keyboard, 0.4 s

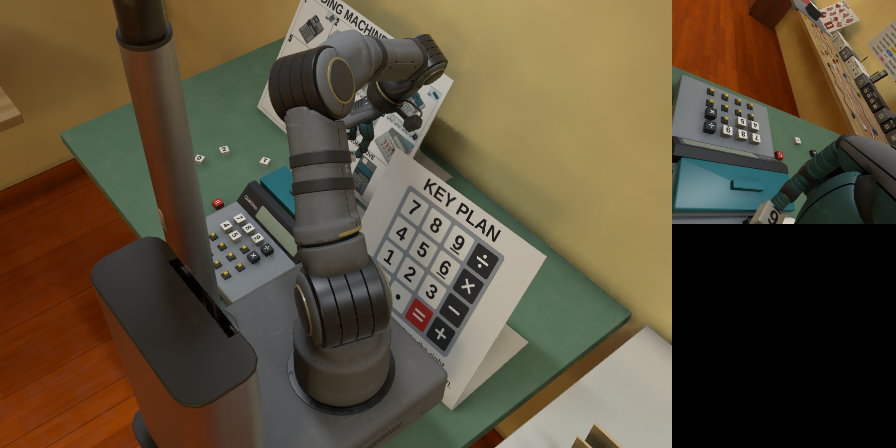R 34 909 974, 0 100 -1, -100 0 5, 5, tips 13 27 104, 13 53 105, 5 37 53. Base. Camera 1101, 1 75 66, 100 -1 0

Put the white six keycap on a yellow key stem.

> a84 f53 s26 q30 x5
